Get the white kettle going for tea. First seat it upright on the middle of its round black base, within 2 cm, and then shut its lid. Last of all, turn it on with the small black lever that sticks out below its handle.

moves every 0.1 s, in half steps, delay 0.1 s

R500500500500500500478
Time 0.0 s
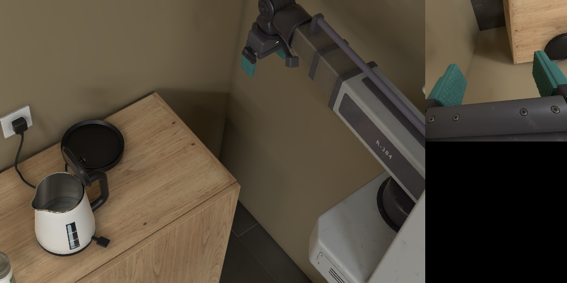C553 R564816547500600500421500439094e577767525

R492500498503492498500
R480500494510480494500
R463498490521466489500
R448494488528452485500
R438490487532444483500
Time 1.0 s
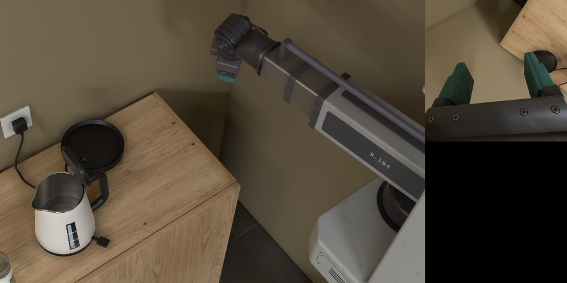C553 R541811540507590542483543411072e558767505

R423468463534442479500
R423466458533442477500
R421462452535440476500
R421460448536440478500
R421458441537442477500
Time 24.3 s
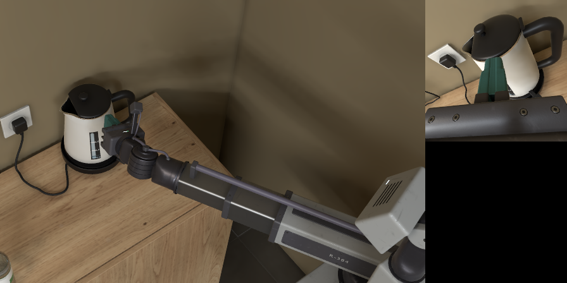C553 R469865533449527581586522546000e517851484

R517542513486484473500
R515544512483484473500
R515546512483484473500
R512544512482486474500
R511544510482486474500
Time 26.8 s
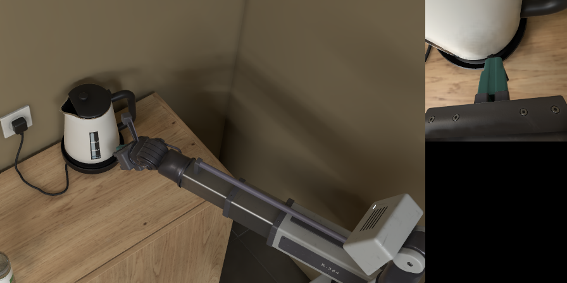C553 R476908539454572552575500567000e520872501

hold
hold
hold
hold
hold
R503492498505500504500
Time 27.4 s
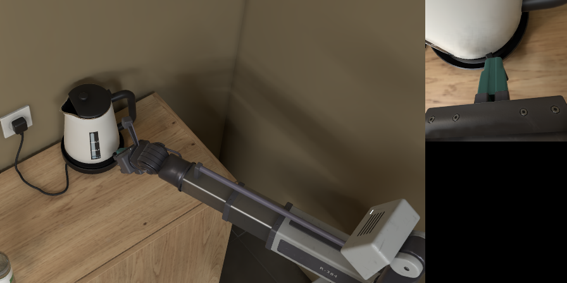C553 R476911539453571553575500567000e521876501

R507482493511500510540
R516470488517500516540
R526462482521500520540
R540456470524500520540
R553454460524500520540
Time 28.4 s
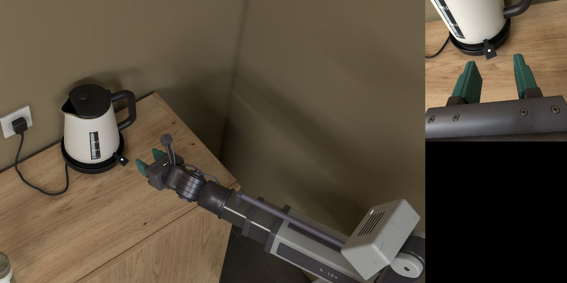C553 R495896526439541568575500567051e546876482

R507498496500500500539
R500500500500500500500
hold
hold
hold
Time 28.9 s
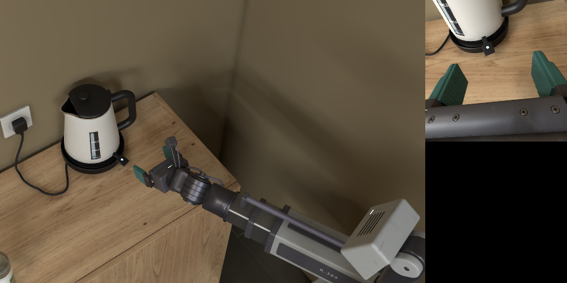C553 R497896525439541568575500567094e549876480

hold
hold
hold
hold
hold
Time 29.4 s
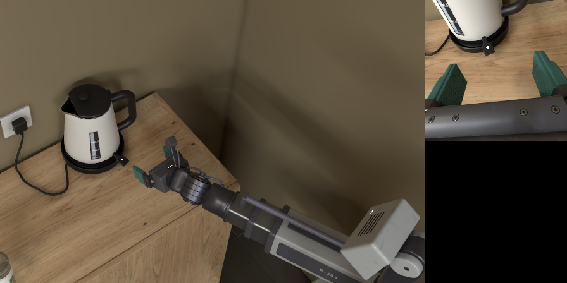C553 R497896525439541568575500567094e549876480

hold
hold
hold
hold
hold
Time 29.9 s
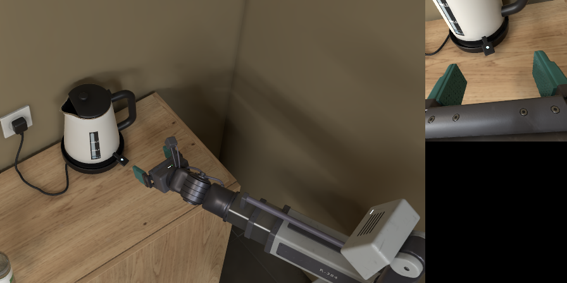C553 R497896525439541568575500567094e549876480

done
